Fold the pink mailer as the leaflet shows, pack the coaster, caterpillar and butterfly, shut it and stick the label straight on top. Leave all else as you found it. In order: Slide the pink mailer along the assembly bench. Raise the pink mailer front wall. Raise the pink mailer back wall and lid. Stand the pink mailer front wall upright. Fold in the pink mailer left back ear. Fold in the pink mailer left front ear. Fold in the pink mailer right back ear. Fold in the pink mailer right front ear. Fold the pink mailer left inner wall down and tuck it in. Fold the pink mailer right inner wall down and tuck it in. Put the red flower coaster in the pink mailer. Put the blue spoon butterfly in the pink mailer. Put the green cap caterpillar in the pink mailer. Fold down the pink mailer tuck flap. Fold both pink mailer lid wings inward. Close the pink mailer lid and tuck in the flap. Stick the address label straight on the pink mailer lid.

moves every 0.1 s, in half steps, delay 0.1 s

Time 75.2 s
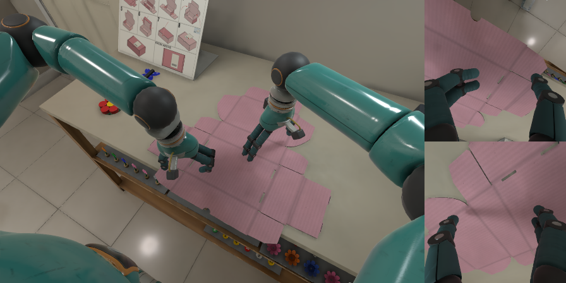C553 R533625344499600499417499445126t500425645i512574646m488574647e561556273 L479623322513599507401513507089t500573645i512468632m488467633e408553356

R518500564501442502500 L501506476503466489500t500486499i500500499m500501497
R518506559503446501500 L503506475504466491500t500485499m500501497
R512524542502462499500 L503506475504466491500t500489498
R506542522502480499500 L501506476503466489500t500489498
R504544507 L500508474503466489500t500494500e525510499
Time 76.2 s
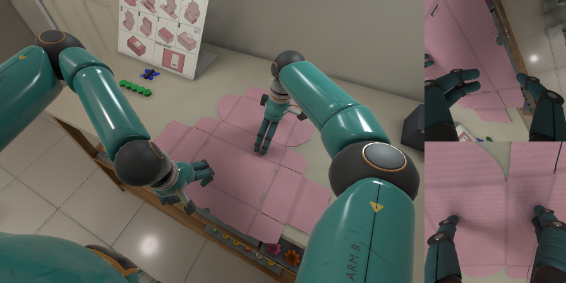C553 R537634359500600500449500414126t500425645i512574646m488575646e547565285 L480627309522595524418531451062t500547645i512468630m488469631e421560354

Rt500500501 L503524489503482493500t500513500i500500501m500499500
Ri500499501 L500530493504488495500t500504500m500499500
Rm500498501 L501534497504494495500i500498501
L502536499505496497500t500499500i500499500
Ri500499501 L503538501505498497500
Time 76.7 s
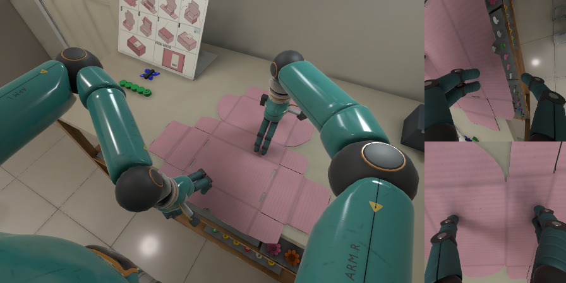C553 R537633359500600500450500414126t500425646i512574646m488575646e547565285 L480634307524592530427538443069t500554646i512469631m488469630e426568352

L501538502505500497500t500500499
L501524502t500498500e503512498
Rm500498501 Le503498498
L501502502t500498500
hold
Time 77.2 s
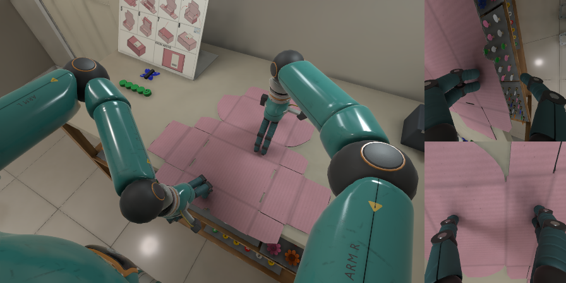C553 R537633359500600500450500414126t500425646i512574647m488575646e547565285 L480640307526591533428541444068t500553646i512468631m488468630e428573350

Rt500500499m500497501
hold
Lt500505501i500503499m500502499
Ri500498501 Lt500495502i500508498m500507498
Lt500483501i500513496m500512496
Rt500501501 Lt500478500i500513496m500512496
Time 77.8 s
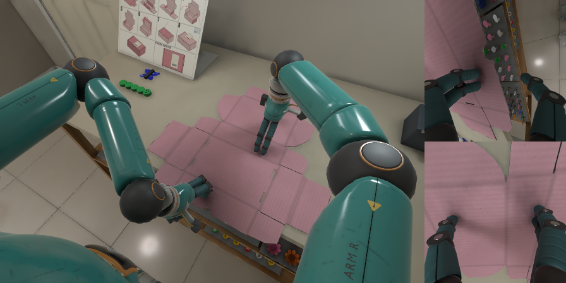C553 R537634359500600500450500414126t500424645i512574647m488574646e546565285 L480640307526591533428541444068t500554646i512469630m488470630e428573350

L507502512t500483499
L513504525t500490499i500505499m500503499
Ri500498500 L517504534t500495499m500500501
Rt500502501 L518502536i500499502
L513488525i500498503
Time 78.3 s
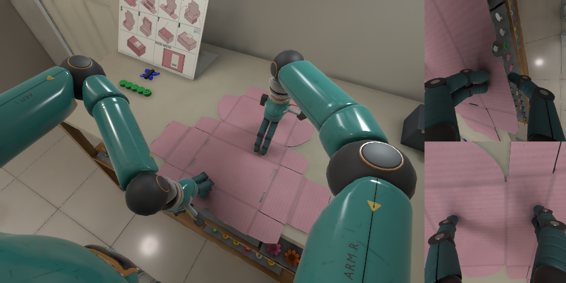C553 R537633359500600500450500414126t500424645i512574647m488574646e546565285 L482640310526591533428541444032t500531646i512483624m488481626e425572351

Rm500497502 L507468512
L506450506i500503500m500504499e500460504
Ri500498501 L505438509e499450506
Rt500502501 L509428515e495448503
L514420522t500499500e487442506
